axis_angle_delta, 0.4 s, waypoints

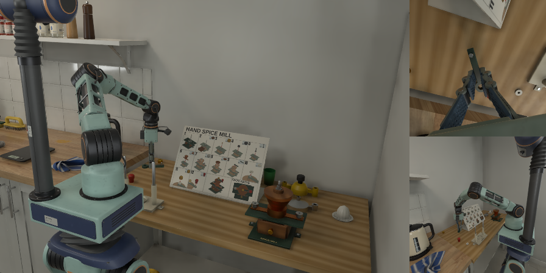R 554 156 88, 1 1 -100, -85 -53 -1, 13. Base. Camera -758 -688 706, 88 38 -29, 41 -91 3

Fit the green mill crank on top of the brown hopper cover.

position: -6.3 -11.9 6.8; rotation: 0.39 0.74 0.55 0.8; gripper: 0.0
base: 0.0 0.0 0.0
